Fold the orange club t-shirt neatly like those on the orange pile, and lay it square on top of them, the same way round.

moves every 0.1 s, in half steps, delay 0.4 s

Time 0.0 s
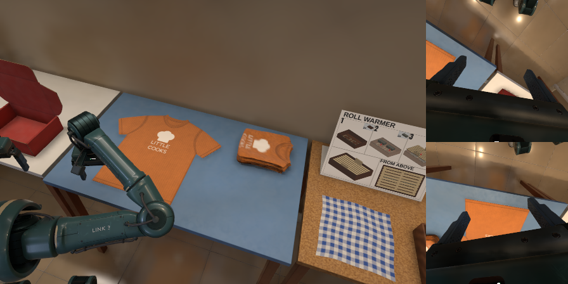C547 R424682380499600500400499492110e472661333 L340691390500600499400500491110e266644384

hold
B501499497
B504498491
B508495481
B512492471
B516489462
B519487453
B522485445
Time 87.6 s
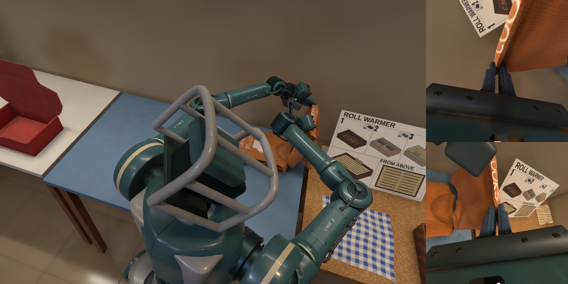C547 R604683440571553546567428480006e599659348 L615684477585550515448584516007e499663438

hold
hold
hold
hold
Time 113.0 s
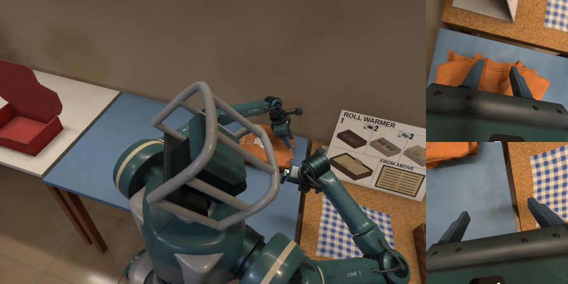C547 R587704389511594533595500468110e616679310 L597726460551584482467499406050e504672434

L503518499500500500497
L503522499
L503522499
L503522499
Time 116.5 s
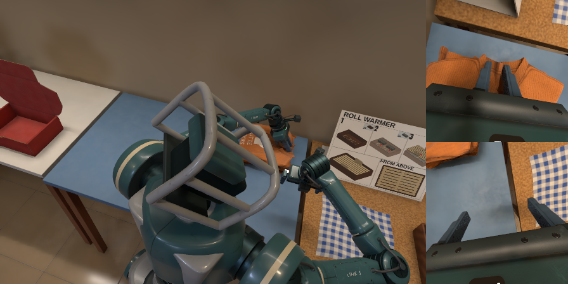C547 R587704389511594533595500468110e616679310 L598735460552584482467500406021e509676429

L499506497
hold
L499506497499500502494
hold
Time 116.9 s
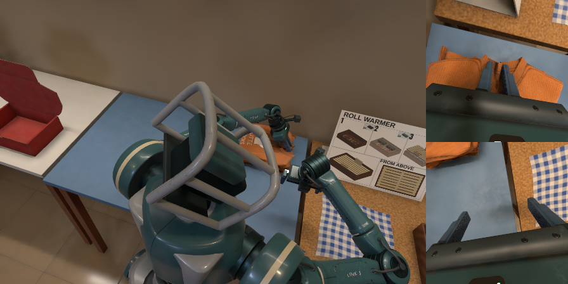C547 R587704389511594533595500468110e616679310 L598735460552584482467500406016e508676430

hold
hold
L499506497499500502497
hold
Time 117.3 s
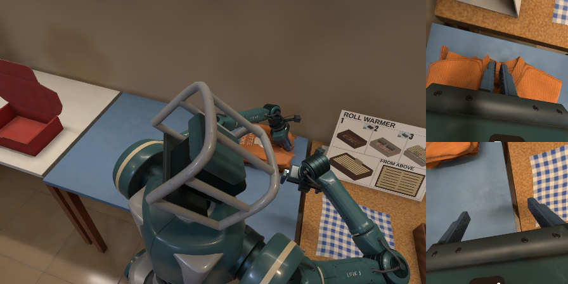C547 R587704389511594533595500468110e616679310 L598735460552584482467500406011e508676430

hold
hold
hold
hold
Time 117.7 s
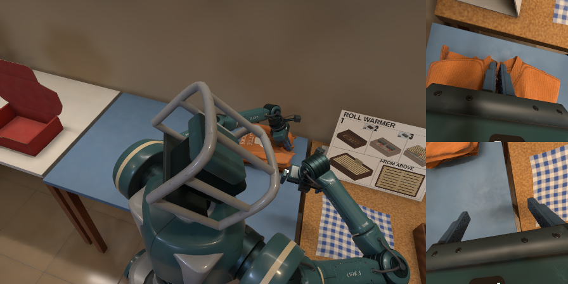C547 R587704389511594533595500468110e616679310 L598735460552584482468500405007e508676430

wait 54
R504504509502496501496
R509506516506492501491
R513508523508488502500
R512510524511486501494
R513512527511484501500
R515510528512484502493
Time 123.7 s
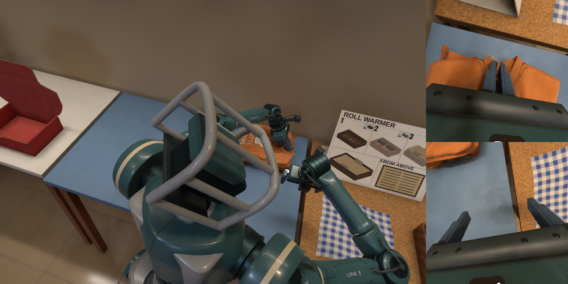C547 R587705390510594534595501470104e616679310 L598735460552584482468500405007e508676430

R517510532512484502500
R518512534512482502493
R517514536514480503500
R517514536514480503492
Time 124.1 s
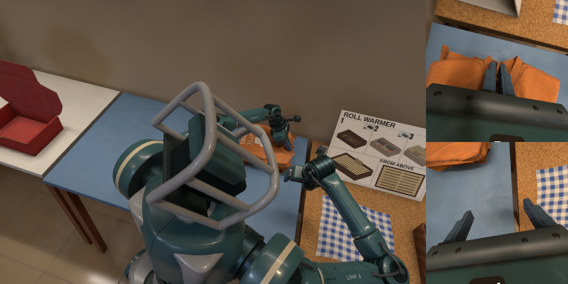C547 R590707396505591541598503480091e616681308 L598735460552584482467500405007e508676430

R520514535515480501500
R521512538517478502492
R521514538517478502500 L499502497
R518514539517478502492 L499500497498500499500
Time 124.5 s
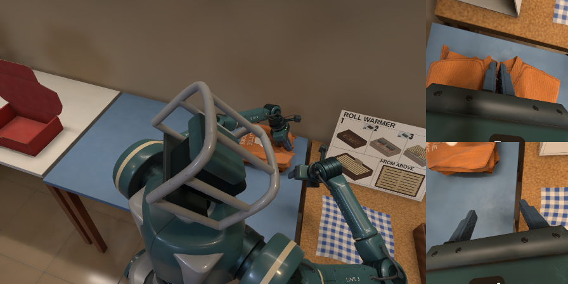C547 R594709403497587550600506494076e615683306 L598735460552584482468500405007e508676430

R518514539517478502500 L498496499
R519512537517478502492 L498492499499500497495
R520514535514478503500 L498488499499500497500
R517514536514478503493 L497486501497500496500
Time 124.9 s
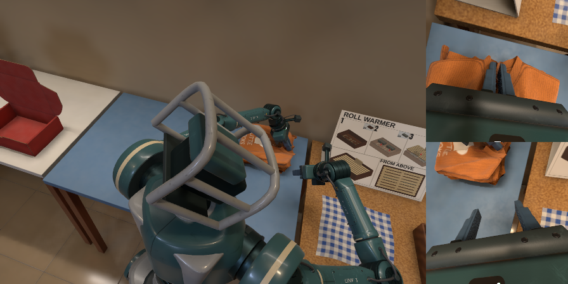C547 R598712410488580558599507511060e614686306 L598735460551584482467500405006e508676430

R519512537515478501500 L497484501497500496500
R518512534515480501493 L497484501499500497500
R517512532515480501500 L499486502500500496500
R515512531515482501494 L500486500
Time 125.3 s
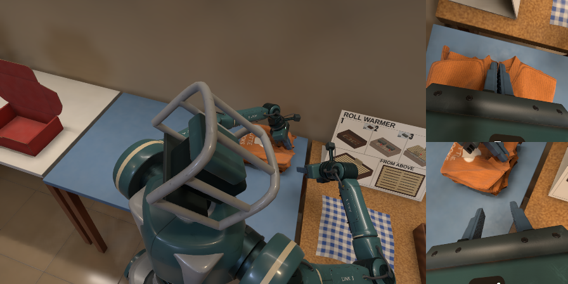C547 R602715418476573564596508528044e613690309 L598733460553583482468500405003e505676432

R516510529512482502500 L497486501497500496500
R515510528511482501495 L497486501497500496500
R515508526511484501500 L498488499499500497500
R513510523511486501496 L500490500499500497500
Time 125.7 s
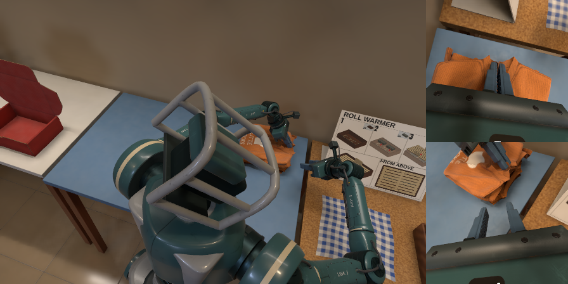C547 R605718426465565567590505543030e610693315 L598730460555581481467500405003e502675435

R514506521511488501500 L500490500499500497500
R511506517509490500500 L497492501499500497500
R506504510
R501502503
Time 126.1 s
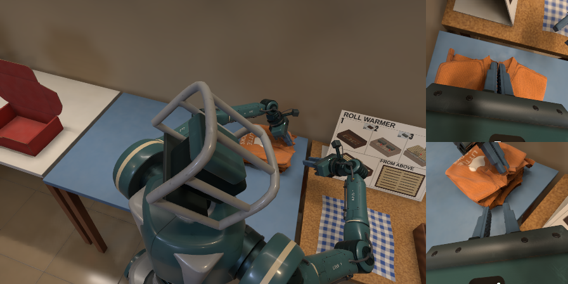C547 R608720431455559567584502554020e607694323 L597727460557580480468500405003e500675437

hold
hold
hold
hold
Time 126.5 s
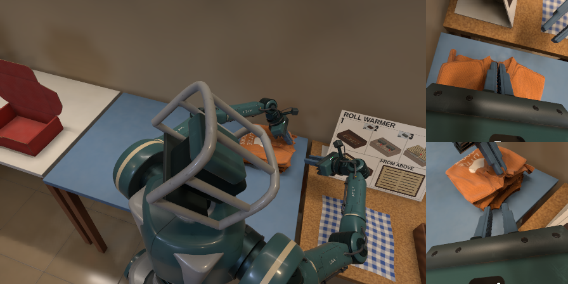C547 R610721434451556567581500559019e604693329 L597726460558579480468500405003e498674438

L503504499
L503508499501500503500
L503510499
L503510499501500503500
L503514499500500504500
L504516497502500505500
